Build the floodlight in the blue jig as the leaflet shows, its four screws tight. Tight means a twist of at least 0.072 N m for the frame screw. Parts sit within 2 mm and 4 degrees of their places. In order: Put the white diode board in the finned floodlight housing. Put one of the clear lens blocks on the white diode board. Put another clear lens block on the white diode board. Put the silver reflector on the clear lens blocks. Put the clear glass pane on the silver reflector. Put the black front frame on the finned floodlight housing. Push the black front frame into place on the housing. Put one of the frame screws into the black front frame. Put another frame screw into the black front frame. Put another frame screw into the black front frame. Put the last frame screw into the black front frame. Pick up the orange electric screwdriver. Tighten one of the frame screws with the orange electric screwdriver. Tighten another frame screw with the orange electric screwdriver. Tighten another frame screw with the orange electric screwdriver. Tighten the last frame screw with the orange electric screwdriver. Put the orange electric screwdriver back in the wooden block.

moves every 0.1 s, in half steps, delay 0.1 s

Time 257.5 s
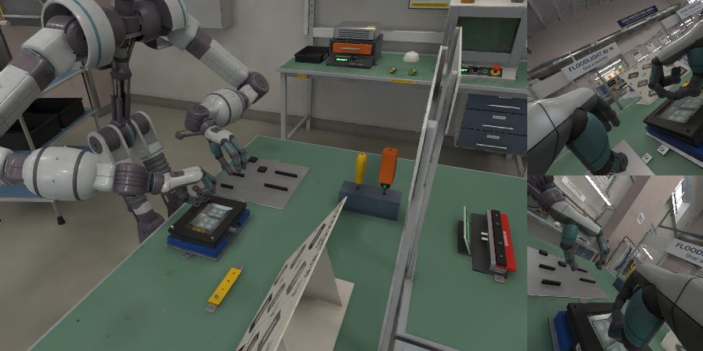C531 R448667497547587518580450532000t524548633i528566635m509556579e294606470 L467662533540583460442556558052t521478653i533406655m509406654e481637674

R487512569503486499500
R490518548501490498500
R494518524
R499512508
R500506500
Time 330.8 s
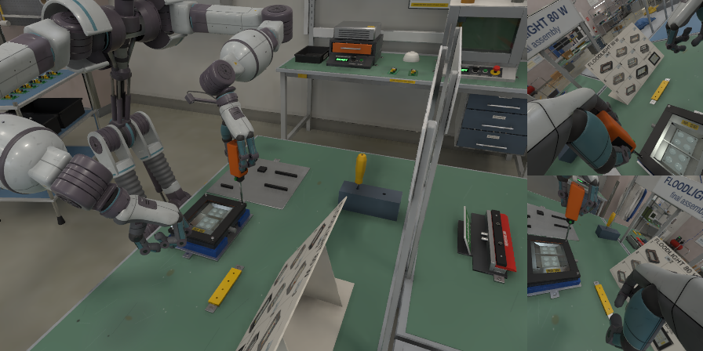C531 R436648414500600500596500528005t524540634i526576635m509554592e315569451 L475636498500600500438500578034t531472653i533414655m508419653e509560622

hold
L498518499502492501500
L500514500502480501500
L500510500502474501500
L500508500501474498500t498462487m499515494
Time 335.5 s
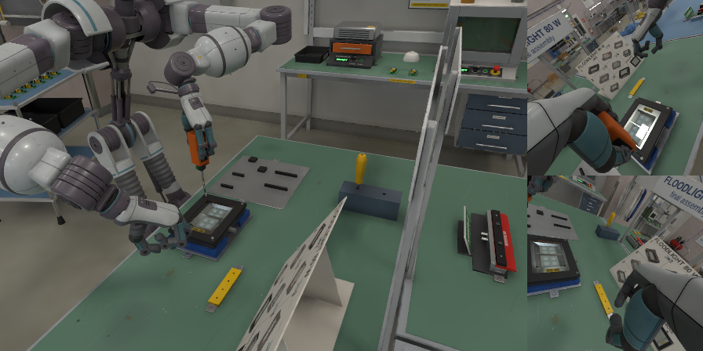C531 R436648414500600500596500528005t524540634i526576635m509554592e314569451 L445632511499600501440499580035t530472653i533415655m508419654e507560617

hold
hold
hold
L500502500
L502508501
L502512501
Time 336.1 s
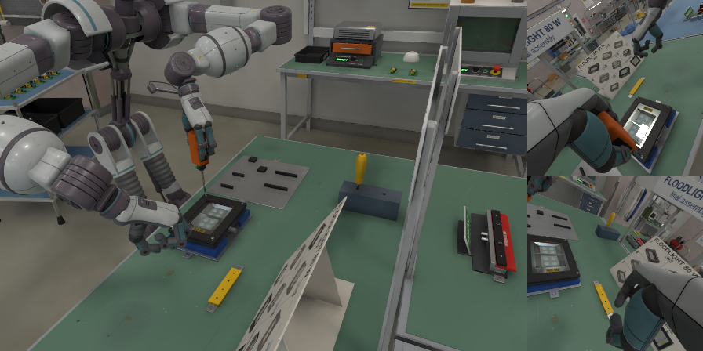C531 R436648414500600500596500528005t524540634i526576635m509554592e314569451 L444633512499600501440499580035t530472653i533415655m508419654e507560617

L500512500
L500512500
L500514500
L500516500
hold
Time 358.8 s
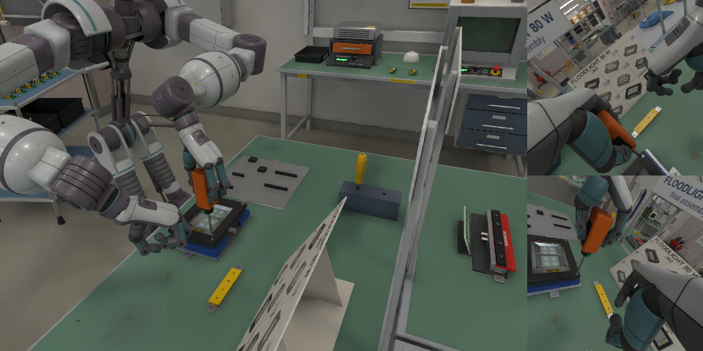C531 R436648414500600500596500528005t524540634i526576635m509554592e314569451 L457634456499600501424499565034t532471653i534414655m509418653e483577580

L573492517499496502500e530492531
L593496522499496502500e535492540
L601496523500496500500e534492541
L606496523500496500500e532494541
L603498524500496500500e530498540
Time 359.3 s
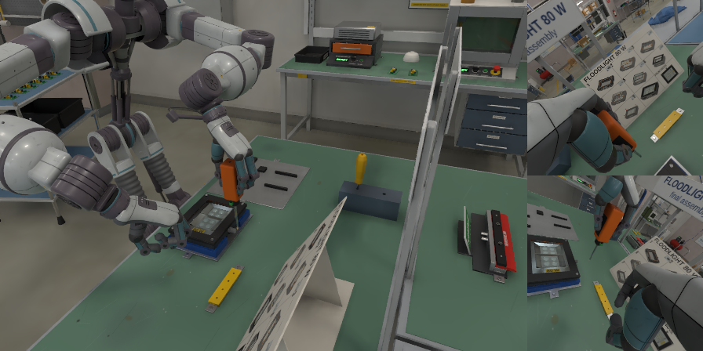C531 R436648414500600500596500528005t524540634i526576635m509554592e314569451 L477631461499600501422499562034t533471653i533414655m509419653e490574588

L605496525498496499500e529496539
L605494525498496499500e525494537
L605496525500496500500e520494533
L602500526500496500500e519496531
L603498529500496500500e519496531
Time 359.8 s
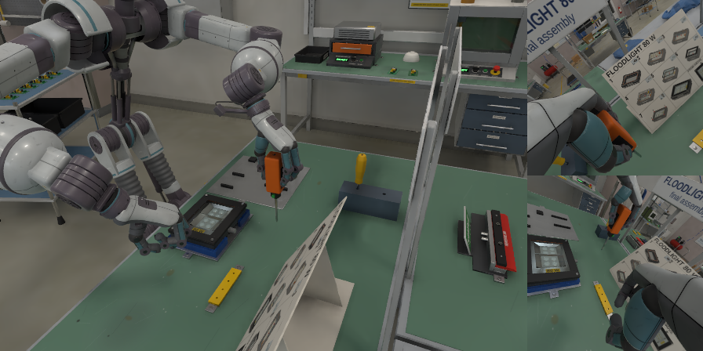C531 R436648414500600500596500528005t524540634i526576635m509554592e314569451 L505631467499600501420498560034t533471653i533414655m509419653e497573598

L602498530500496500500e519498531
L603496535499496497500e517496530
L599498538499496497500e515496531
L600494540498496499500e515494531
L598498541500496500500e514498528
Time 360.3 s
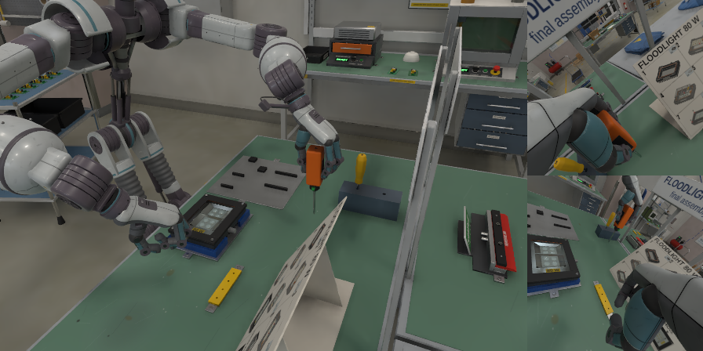C531 R436648414500600500596500528005t524540634i526576635m509554592e314569451 L533630476499600501418499557034t533471653i533414655m509419653e502572606

L598502546500494500500e515500526
L597498543e513498525
L598496546498496499500e510496522
L597496548498496499500e509496515
L596496545499496497500e505496509
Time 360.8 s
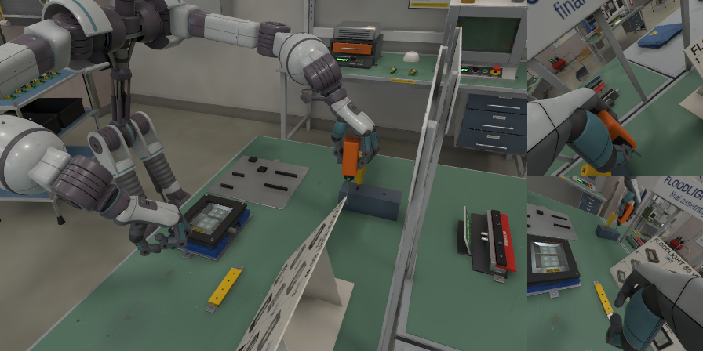C531 R436648414500600500596500528005t524540634i526576635m509554592e314569451 L559631488499600501415498553034t533471653i533414655m509419653e505572613

L596500545501496498500e503496503
L589500542500496500500
L580500538500496500500t499462487
L558500526
L537504516499498497500
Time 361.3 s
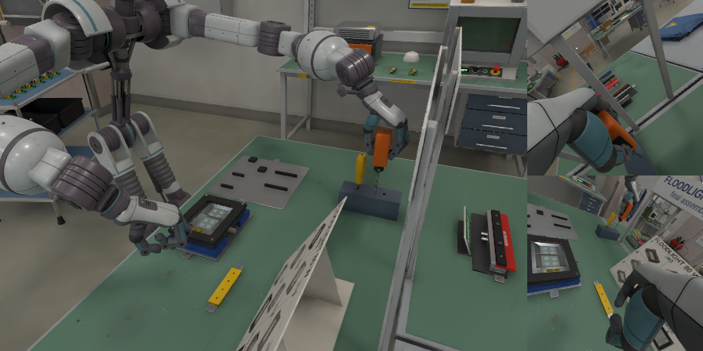C531 R436648414500600500596500528005t524540634i526576635m509554592e314569451 L583631499498600501414498550034t533471653i533414655m509419653e505571613

L515504507
hold
hold
hold
hold
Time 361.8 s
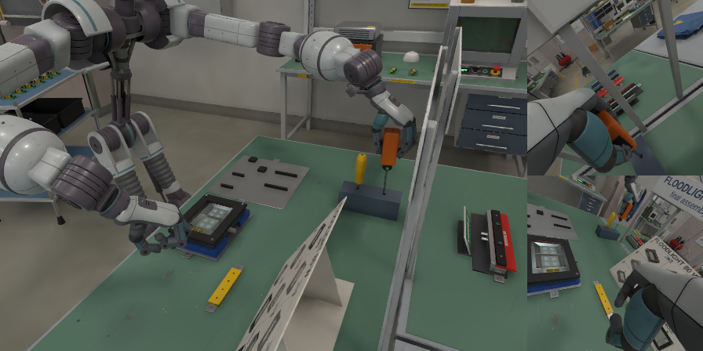C531 R436648414500600500596500528005t524540634i526576635m509554592e314569451 L588632502499600501413499550034t533471653i533414655m509419653e504571612

hold
L500498500
L503498499
hold
L500500500
L500504500
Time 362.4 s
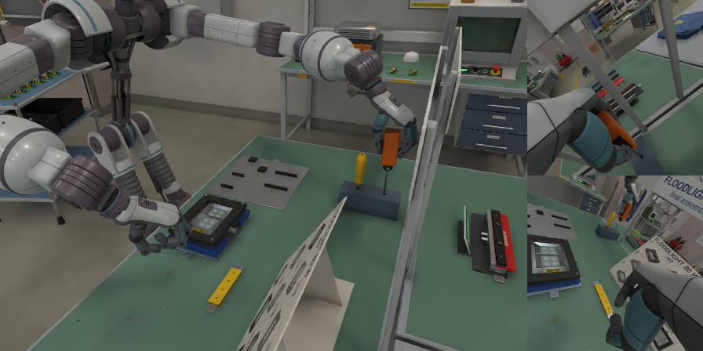C531 R436648414500600500596500528005t524540634i526576635m509554592e314569451 L589632501499600501413499550034t533471653i533414655m509419653e504571612

L500508500
L500508500
L499506502
L499506502
hold
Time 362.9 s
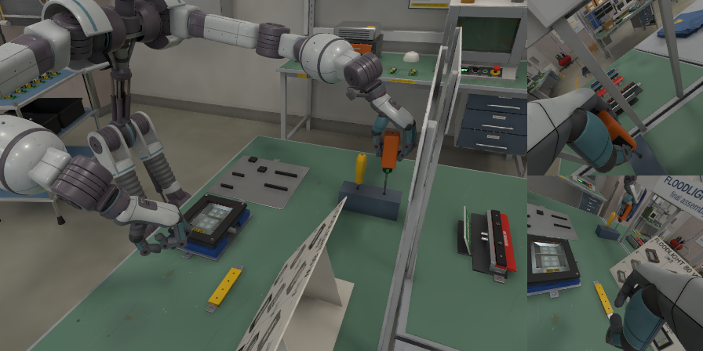C531 R436648414500600500596500528005t524540634i526576635m509554592e314569451 L589634501499600501413499550034t533471653i533414655m509419653e504573611

L500500500
hold
hold
L500516500
L500534500
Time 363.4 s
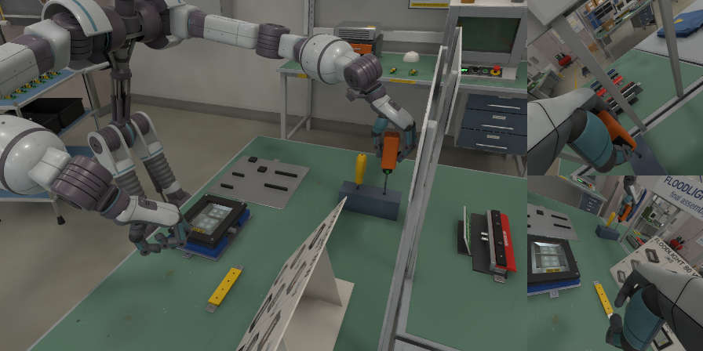C531 R436648414500600500596500528005t524540634i526576635m509554592e314569451 L589635501500600501413499550034t533471653i533414655m509419653e504573611

L499554502
L501574503t493462488m499513495
L503546497e494514493
L501518498e495500491
L497502501500500500500t499462487i499522494m499516494
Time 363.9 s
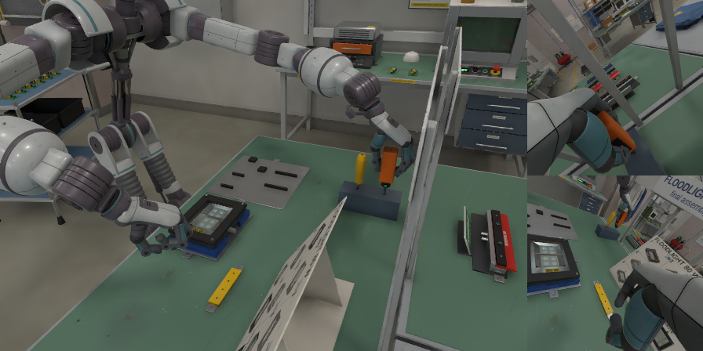C531 R437648413500600500596500528005t524540634i526576635m509554592e314569451 L589648501499600501413499550035t528471653i533414655m509418654e502579609

L495500502
hold
Lt502461487m500516493
hold
L499500502
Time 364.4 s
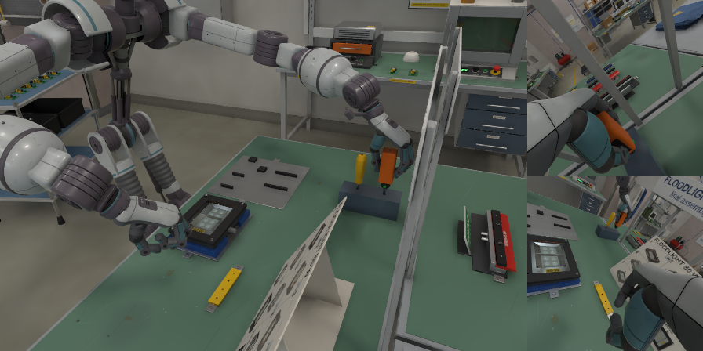C531 R436648414500600500596500528005t524540634i526576635m509554592e314569451 L589648501499600501413499550035t528472653i534415655m509417654e501579609

L499502502t502470491i498516495m499513495
Lt500490498i499506499m500504499
Lt499500500i500499500m500499500
Lt499500500
Lt499500500i500499500m500499500
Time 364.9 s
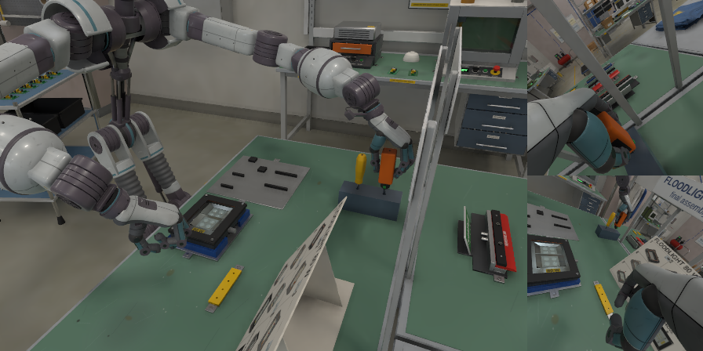C531 R436648414500600500596500528005t524540634i526576635m509554592e314569451 L589648502499600501413499550038t528474654i534413655m509416654e501579608

Lt500500499
Lt500502500i500497500m500497500
Lt498505499i500494499m500493500
Lt495506500i500493499m500491500
Lt495502500i500496500m500494501
Li500499500m500498500
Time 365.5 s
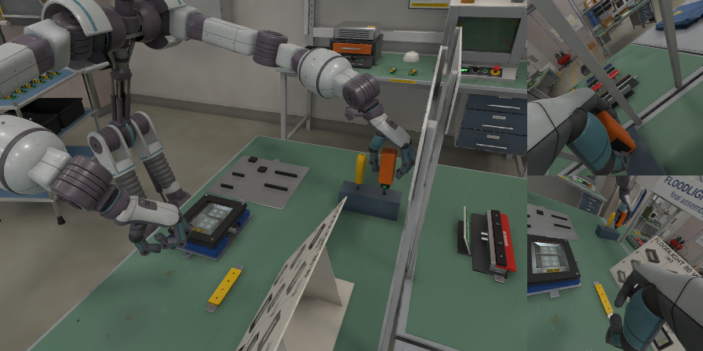C531 R436648414500600500596500528005t524540634i526576635m509554592e314569451 L589649502499600501413499550052t525479653i534406654m509407654e501579608

Lt498498500i500501500
hold
L501492498t499499500
L501482498
L500468500
L499454502
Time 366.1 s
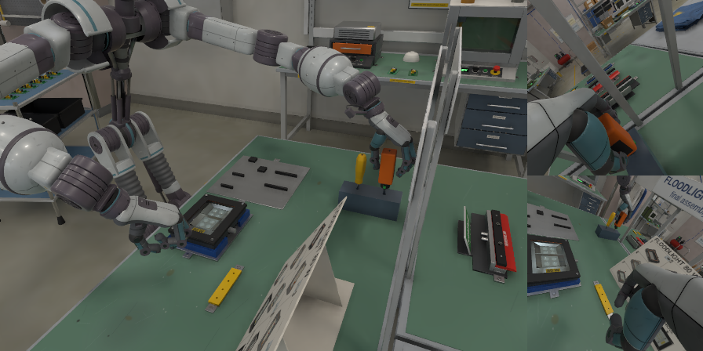C531 R436648414500600500596500528005t524540634i526576635m509554592e314569451 L589646501499600501413499550050t522477653i534406655m509407654e501578608

L500434500
L500420500
L500416500
L500422500e510456507
L498440499
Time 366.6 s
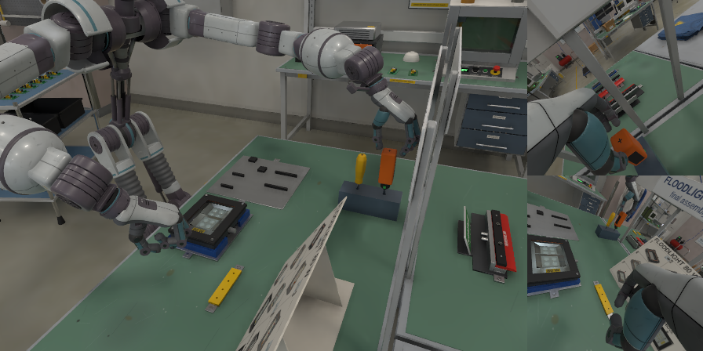C531 R436648414500600500596500528005t524540634i526576635m509554592e314569451 L589627502499600501413499550050t522477653i534406655m509407654e504571611

L500458500
L500480500
hold
hold
L500500500
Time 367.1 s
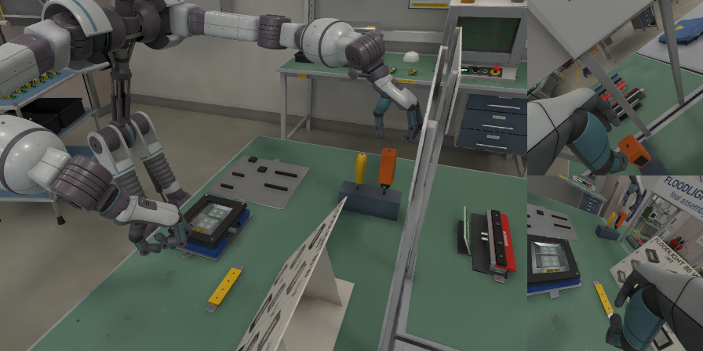C531 R436648414500600500596500528005t524540634i526576635m509554592e314569451 L589620502499600501413499550050t522477653i534406655m509407654e505565612

hold
hold
L500500500
hold
hold
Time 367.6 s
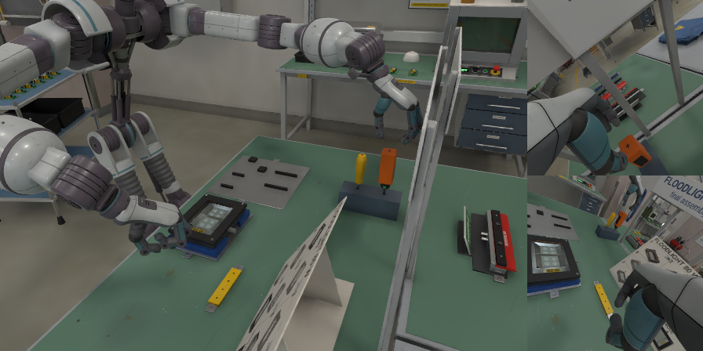C531 R436648414500600500596500528005t524540634i526576635m509554592e314569451 L589620502499600501413499550050t522477653i534406655m509407654e505565612

hold
hold
hold
hold
hold
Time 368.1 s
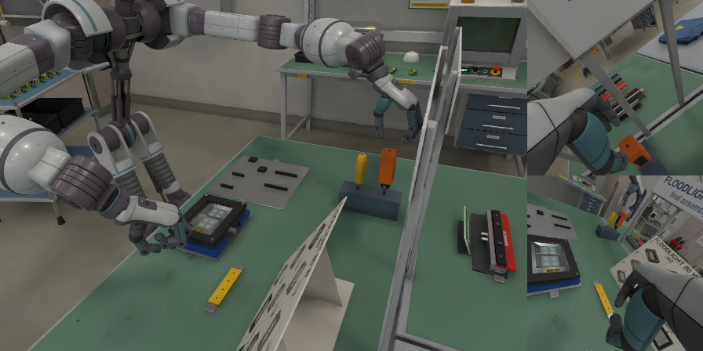C531 R436648414500600500596500528005t524540634i526576635m509554592e314569451 L589620502499600501413499550050t522477653i534406655m509407654e505565612

done
